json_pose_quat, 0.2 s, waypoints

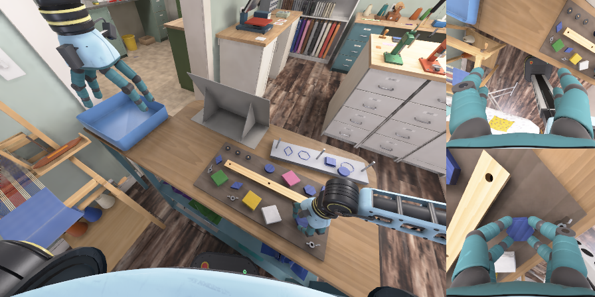R 295 -255 34, 0 0 -100, -96 -27 0, 22, tips 19 -20 130, 19 19 130, -19 18 130, -19 -19 131. L 414 284 402, 0 0 -100, 0 -100 0, 112, tips 19 66 131, 19 -66 131, -19 -66 131, -19 66 131. Base. Camera 128 8 614, 62 7 -78, 11 -99 0
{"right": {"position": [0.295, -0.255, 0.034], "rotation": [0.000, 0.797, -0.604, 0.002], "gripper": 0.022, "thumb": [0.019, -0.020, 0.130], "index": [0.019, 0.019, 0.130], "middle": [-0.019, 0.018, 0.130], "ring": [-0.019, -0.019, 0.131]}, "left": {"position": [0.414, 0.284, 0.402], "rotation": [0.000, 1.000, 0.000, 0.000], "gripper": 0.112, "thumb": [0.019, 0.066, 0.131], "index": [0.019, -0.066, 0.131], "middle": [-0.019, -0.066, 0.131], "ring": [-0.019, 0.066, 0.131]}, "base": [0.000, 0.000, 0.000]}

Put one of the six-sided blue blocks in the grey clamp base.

{"right": {"position": [0.335, -0.265, 0.055], "rotation": [0.001, 0.797, -0.604, 0.002], "gripper": 0.007, "thumb": [0.018, -0.006, 0.125], "index": [0.019, -0.004, 0.120], "middle": [-0.019, -0.004, 0.120], "ring": [-0.019, 0.004, 0.120]}, "left": {"rotation": [0.000, 1.000, 0.000, 0.001]}}
